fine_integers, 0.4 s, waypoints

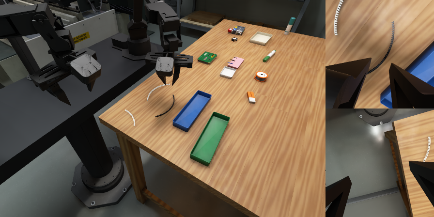R 339 -82 173, -3 4 -100, 1 100 4, 66. L 454 183 99, -1 0 -100, 90 43 -1, 22. Camera 750 -260 493, -42 58 -70, 82 58 -2
33916,-8167,17303,-87,-31082,-569,6600,45432,18336,9933,-16725,-26480,106,2188

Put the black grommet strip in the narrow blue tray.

33921,-8159,17292,-87,-31087,-575,6600,47945,16331,4018,-21169,-23183,240,2188
